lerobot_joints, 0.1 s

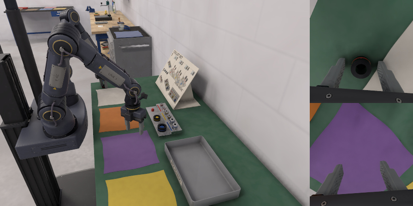R joints 0 21 -10 114 -23 44 -38, 401 -283 967, 1 0 -100, 70 -71 0, 64. L joints 40 23 -4 120 -32 21 9, 311 438 876, 8 4 -100, 42 -91 0, 56. Torso joints 563. Base. Camera 262 -1088 1596, 25 82 -51, 96 -29 0
{"right_j1.pos": 0.3, "right_j2.pos": 20.5, "right_j3.pos": -10.1, "right_j4.pos": 113.7, "right_j5.pos": -23.1, "right_j6.pos": 44.4, "right_j7.pos": -37.7, "right_grip.pos": 59, "left_j1.pos": 39.6, "left_j2.pos": 22.6, "left_j3.pos": -4.3, "left_j4.pos": 120.1, "left_j5.pos": -32.2, "left_j6.pos": 21.4, "left_j7.pos": 9.2, "left_grip.pos": 51, "t1.pos": 562.8, "forward.pos": 0.0, "left.pos": 0.0, "turn_left.pos": 0.0}

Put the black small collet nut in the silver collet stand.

{"right_j1.pos": 0.3, "right_j2.pos": 20.5, "right_j3.pos": -10.1, "right_j4.pos": 113.7, "right_j5.pos": -23.1, "right_j6.pos": 44.4, "right_j7.pos": -37.7, "right_grip.pos": 59, "left_j1.pos": 39.5, "left_j2.pos": 22.8, "left_j3.pos": -4.4, "left_j4.pos": 120.1, "left_j5.pos": -32.3, "left_j6.pos": 21.3, "left_j7.pos": 9.3, "left_grip.pos": 15, "t1.pos": 562.8, "forward.pos": 0.0, "left.pos": 0.0, "turn_left.pos": 0.0}
